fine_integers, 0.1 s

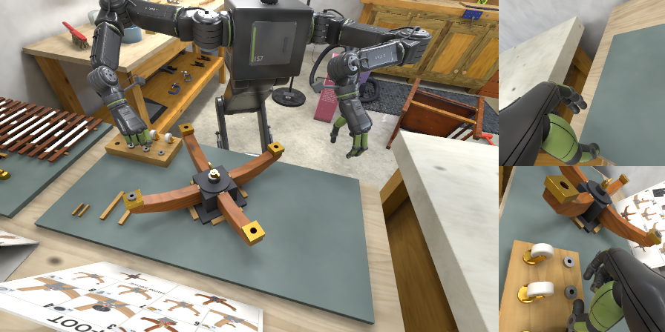R 239 -491 834, 0 1 -100, 86 51 0, 19, tips 17 23 106, 17 70 107, 6 43 74, -10 40 66, -21 39 59. L 500 101 943, 0 0 -100, -97 -26 0, 56, tips 15 -12 125, 24 -82 125, 7 -83 125, -10 -40 66, -21 -39 59. Base. Camera 922 -345 1385, -65 24 -72, 28 96 7
23901,-49097,83429,-15491,-27284,-61,1920,1682,2272,10625,1692,7048,10736,600,4338,7383,-993,4042,6568,-2133,3936,5947,50049,10078,94341,-24883,19136,55,5563,1536,-1166,12463,2393,-8200,12534,671,-8258,12525,-1018,-4018,6564,-2124,-3921,5930,0,0,0

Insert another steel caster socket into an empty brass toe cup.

23870,-48970,81609,-15606,-27209,-73,1905,1650,2291,10581,1606,7115,10735,647,4350,7429,-1000,4068,6576,-2146,3975,5882,50058,10072,94334,-24884,19134,62,5569,1532,-1178,12464,2387,-8281,12534,667,-8265,12521,-1025,-4007,6562,-2152,-3923,5868,11,-28,-4
